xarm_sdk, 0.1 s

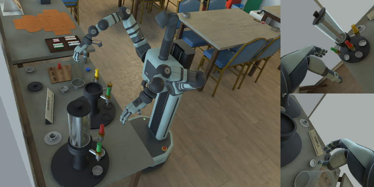R 543 -224 1056, 2 0 -100, 97 23 2, 34, tips 12 16 104, 20 62 105, 5 63 105, -8 34 56. L 502 400 1140, 0 -1 -100, -100 -6 0, 81, tips 13 10 103, 18 -89 104, 3 -89 105, -11 -90 102. Base. Camera 918 996 1939, -45 -60 -66, -87 47 16
right.set_servo_cartesian([542.9, -224.2, 1055.9, 178.8, 0.5, 103.4])
right.set_gripper_position(358)
right.move_thumb(12.4, 16.0, 104.0)
right.move_index(20.0, 62.4, 104.9)
right.move_middle(5.1, 62.8, 105.2)
right.move_ring(-8.3, 34.0, 55.7)
left.set_servo_cartesian([501.5, 399.7, 1140.2, 179.9, -0.4, -86.8])
left.set_gripper_position(850)
left.move_thumb(12.6, 10.3, 103.3)
left.move_index(17.7, -89.0, 104.3)
left.move_middle(3.4, -89.5, 105.3)
left.move_ring(-10.6, -90.1, 102.1)
base.move(0.0, 0.0, 0.0)

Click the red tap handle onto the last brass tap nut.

right.set_servo_cartesian([556.8, -278.3, 1047.2, 178.9, 0.6, 98.7])
right.set_gripper_position(362)
right.move_thumb(12.5, 15.8, 104.0)
right.move_index(19.9, 61.6, 105.0)
right.move_middle(5.1, 62.2, 105.1)
right.move_ring(-8.3, 33.8, 55.0)
left.set_servo_cartesian([501.5, 399.5, 1140.3, 179.9, -0.3, -86.8])
base.move(0.2, 0.1, 0.0)
